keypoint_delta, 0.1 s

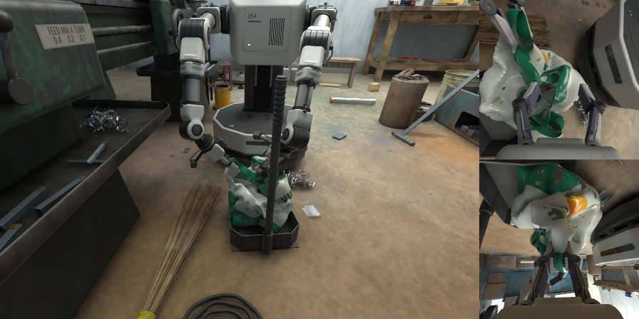R -23 483 755, 62 77 18, -28 0 96, 13. L 91 478 781, -39 74 54, 41 -38 83, 70. Camera 733, 0 52 86, 100 0 0

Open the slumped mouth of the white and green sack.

R500500500497500512504500488 L495511512499500500500500500
